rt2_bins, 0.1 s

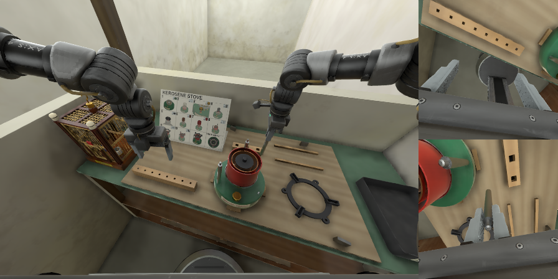R 568 -259 231, 1 0 -100, 96 -28 1, 15. L 440 189 260, 0 0 -100, -8 -100 0, 97. Base. Head 0 45. Camera 131 -1 652, 70 0 -71, 0 -100 0

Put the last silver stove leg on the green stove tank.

0 108 133 135 128 128 161 255 128 128 128 128 128 128 31 128 128 128 128 128
